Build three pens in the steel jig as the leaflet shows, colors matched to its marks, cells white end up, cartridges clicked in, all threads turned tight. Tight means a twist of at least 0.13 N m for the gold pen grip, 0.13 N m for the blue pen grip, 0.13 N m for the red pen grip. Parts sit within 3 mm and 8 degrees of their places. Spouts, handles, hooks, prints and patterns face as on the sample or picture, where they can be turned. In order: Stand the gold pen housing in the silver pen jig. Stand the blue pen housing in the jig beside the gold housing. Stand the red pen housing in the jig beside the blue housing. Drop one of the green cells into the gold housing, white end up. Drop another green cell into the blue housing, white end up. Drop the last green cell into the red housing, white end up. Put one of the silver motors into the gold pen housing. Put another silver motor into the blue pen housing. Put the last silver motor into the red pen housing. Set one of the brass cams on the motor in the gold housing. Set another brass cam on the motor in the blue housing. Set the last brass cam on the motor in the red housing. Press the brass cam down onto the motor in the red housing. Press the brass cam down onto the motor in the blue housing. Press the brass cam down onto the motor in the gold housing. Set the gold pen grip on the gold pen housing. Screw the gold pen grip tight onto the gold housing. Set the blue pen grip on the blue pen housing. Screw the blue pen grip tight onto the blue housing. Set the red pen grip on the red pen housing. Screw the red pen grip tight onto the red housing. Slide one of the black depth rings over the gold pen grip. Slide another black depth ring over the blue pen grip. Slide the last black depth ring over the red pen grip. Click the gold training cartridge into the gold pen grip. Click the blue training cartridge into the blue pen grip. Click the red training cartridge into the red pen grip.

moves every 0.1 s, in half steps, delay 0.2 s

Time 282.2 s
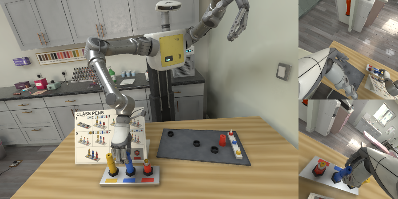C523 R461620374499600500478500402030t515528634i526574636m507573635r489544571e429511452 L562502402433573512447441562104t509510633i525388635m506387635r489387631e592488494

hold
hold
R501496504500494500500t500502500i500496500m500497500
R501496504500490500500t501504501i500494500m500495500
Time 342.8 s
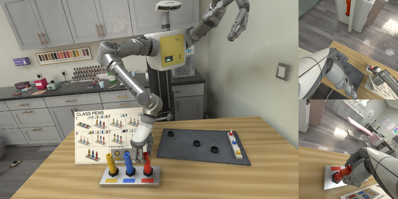C523 R482621372499600500454500411030t515528634i526574635m507573635r489543570e442515444 L563503401432573512447441561104t509510633i525388635m506387635r489387631e591488494

R501496504500416497500e472492516
R497494500499448498500
hold
R501496502499498498500
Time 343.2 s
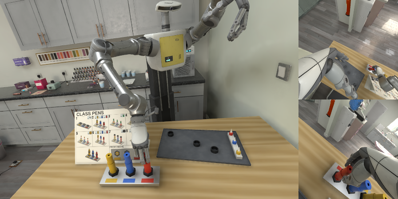C523 R481621373499600501514501401030t515528634i526574635m507573635r489543571e435512448 L562502401433573512447441562104t509510633i525388635m506387635r489387631e591488494

hold
hold
R501498504500494500500t500502500i500499500m500499500
R501498504500490500500t501505500i500496500m500496500
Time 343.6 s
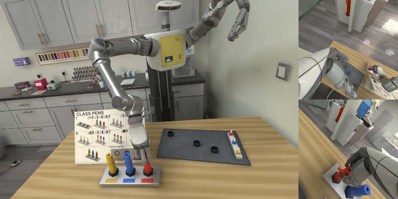C523 R481620372500600500518500402030t515528634i526574635m507573635r489543571e435512448 L563502401433573512447441562104t509510633i525388635m506387635r489387631e591488494

R501498504499492498500t501505500m500496500
Rt501505500i500496500m500496500
Rt500499500i500496500m500495500
Rt500505499i499499500m500499500
